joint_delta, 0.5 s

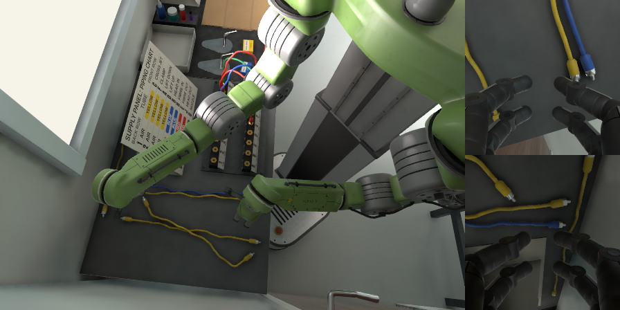R joints -3 12 70 16 21 -125 84, 589 -265 921, -2 -39 -92, 77 -60 23, 22, tips 18 -19 147, 18 19 147, -18 19 146, -18 -19 147. L joints -35 -54 86 72 45 -123 104, 331 14 861, 5 -8 -100, -90 -44 -1, 22, tips 18 19 147, 18 -19 147, -18 -19 146, -18 19 146. Torso joints 711. Base. Camera 500 122 1776, -25 -30 -92, -81 59 3

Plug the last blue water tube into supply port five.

R585553420487519583496499t500500500i500500500m500500500r500500500 L390537557390473505807499t500500500i500500500m500500500r500500500 B500500500
